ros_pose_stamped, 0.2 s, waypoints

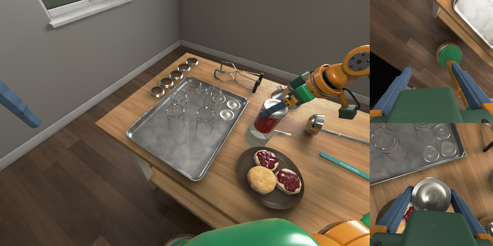R 410 -351 1089, 39 16 -91, 38 -93 0, 71. L 347 250 1241, 0 0 -100, 0 -100 0, 80. Camera 128 -17 1450, 61 -12 -78, -19 -98 0
right_pose: {position: {x: 0.4105, y: -0.3506, z: 1.0895}, orientation: {x: -0.958, y: -0.187, z: -0.211, w: 0.044}}
right_gripper: {position: 0.0709}
left_pose: {position: {x: 0.3471, y: 0.2505, z: 1.2411}, orientation: {x: -1.000, y: 0.000, z: 0.001, w: 0.001}}
left_gripper: {position: 0.0800}

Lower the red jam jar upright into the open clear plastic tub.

right_pose: {position: {x: 0.4101, y: -0.3517, z: 1.0672}, orientation: {x: -0.959, y: -0.187, z: -0.206, w: 0.043}}
right_gripper: {position: 0.0612}
left_pose: {position: {x: 0.3468, y: 0.2507, z: 1.2411}, orientation: {x: -1.000, y: 0.000, z: 0.000, w: 0.000}}
